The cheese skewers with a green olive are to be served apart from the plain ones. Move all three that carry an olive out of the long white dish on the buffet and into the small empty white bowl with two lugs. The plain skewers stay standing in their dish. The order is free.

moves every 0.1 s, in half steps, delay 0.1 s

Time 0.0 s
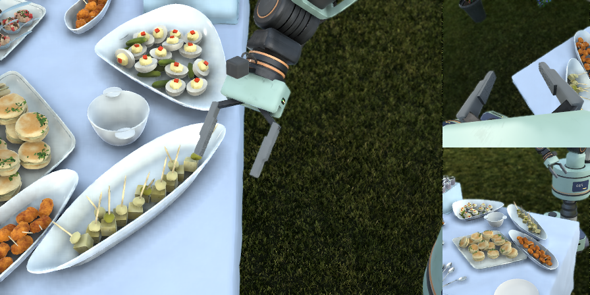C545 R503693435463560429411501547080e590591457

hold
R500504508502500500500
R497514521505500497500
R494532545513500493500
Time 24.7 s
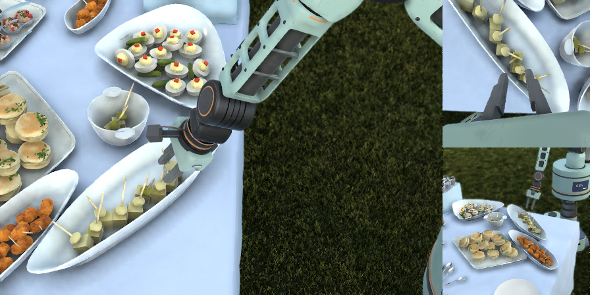C545 R475752484452587515470468590028e556622465

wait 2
R496508501
R490520502500498502500
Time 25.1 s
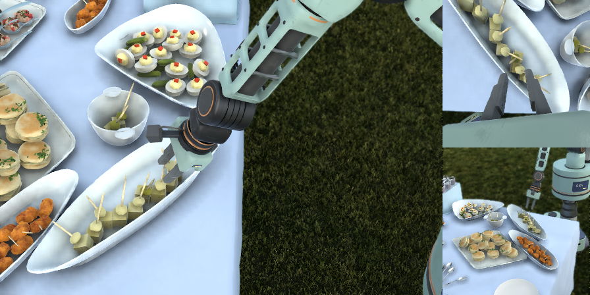C545 R475752484452587515470468590028e556622465

R479538505501496504500
R471548509501492506500
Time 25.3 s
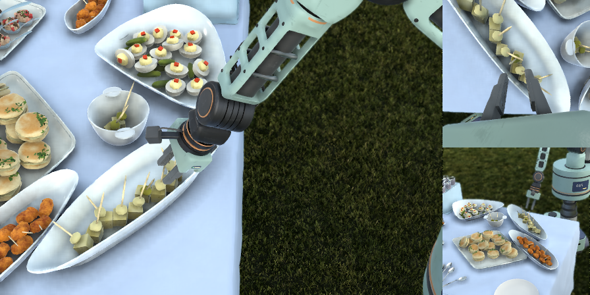C545 R474754484452586514470468590028e555625468

R467554510
R467552508
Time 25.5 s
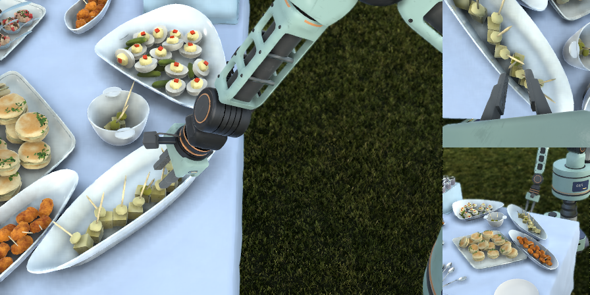C545 R472758485450586514469467589028e554628471

R473546506
R477540505
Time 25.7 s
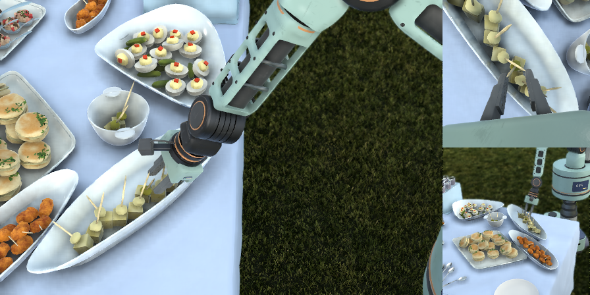C545 R468764486449585513468467589028e551635474

R481532506
R484526504
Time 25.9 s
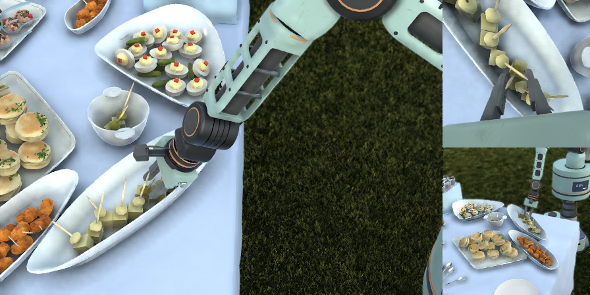C545 R467766486449585513468467589028e550637474

R490518502
R495510503
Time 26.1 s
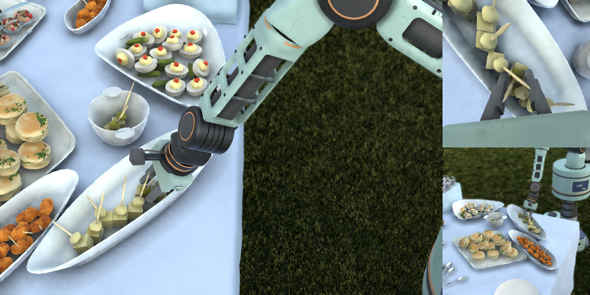C545 R465769486449585513467467589028e549641474

hold
hold
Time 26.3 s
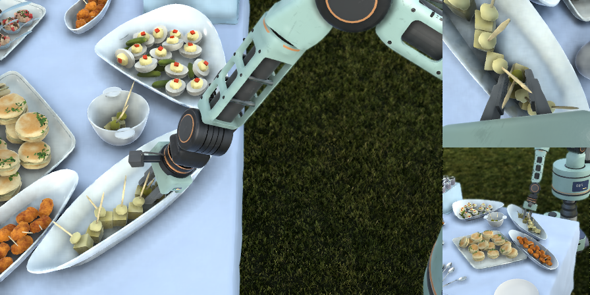C545 R464770487449585513467467588028e549641474

hold
hold
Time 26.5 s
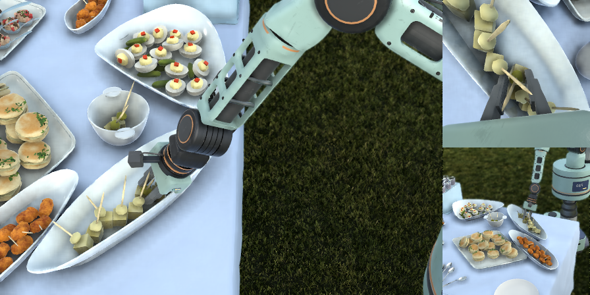C545 R464770487449585513467467589028e548641474

R499502502500500500495
R499502502500500500491
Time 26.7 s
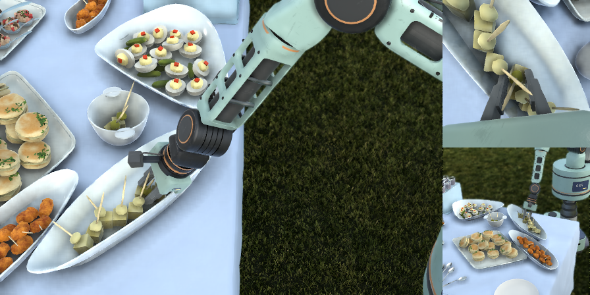C545 R464770487449585513468467589028e548641474

R498502500
hold
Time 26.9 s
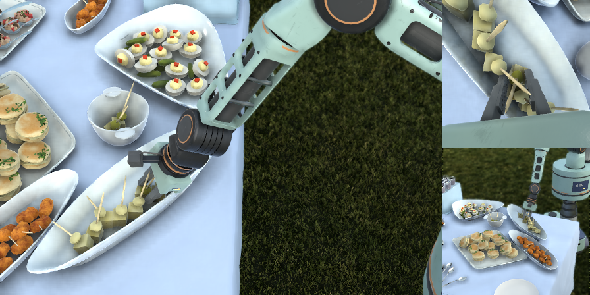C545 R464770487449585514468467589027e548641474

hold
hold
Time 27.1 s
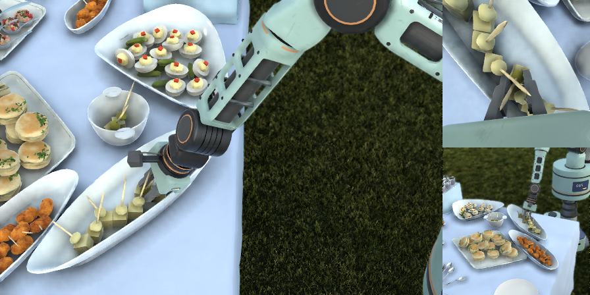C545 R464770487449585514468467588021e548641474

hold
hold
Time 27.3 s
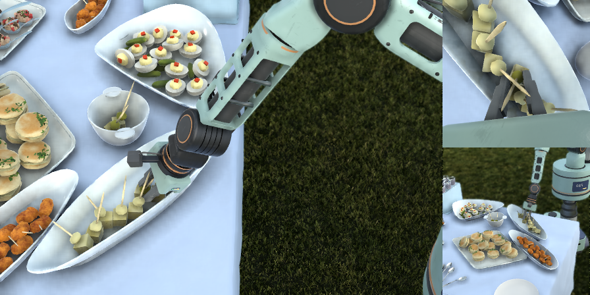C545 R464770487449585514468466588020e548641474

R502498500500498502500
R502496501501498506500
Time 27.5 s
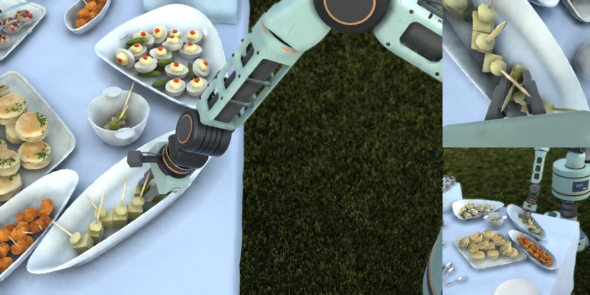C545 R464770487449585514468466588020e548641474

R500494502502498508500
R501492504502498510500
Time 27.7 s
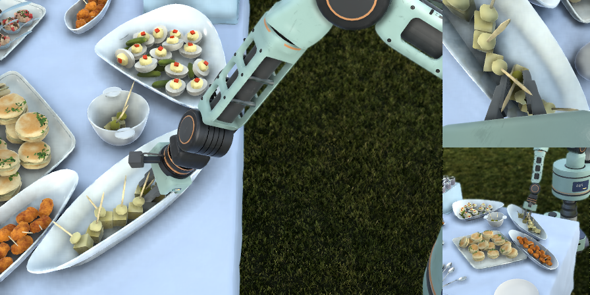C545 R464770487448584514468465588020e549642476

R499488502505496511500
R501488504506494515500
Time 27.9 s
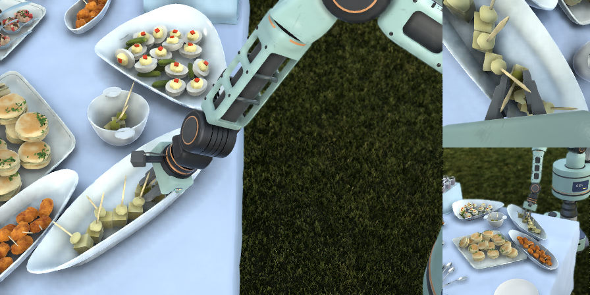C545 R464770487445583514468464588020e551643481

R499484504506494519500
R504478507506494519500
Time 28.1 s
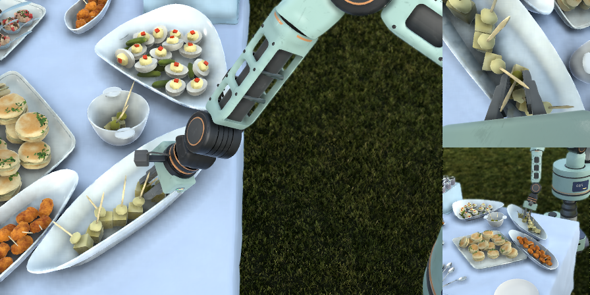C545 R464769487441580514468461586020e554644486

R503464514504496518500
R507456531497504507500
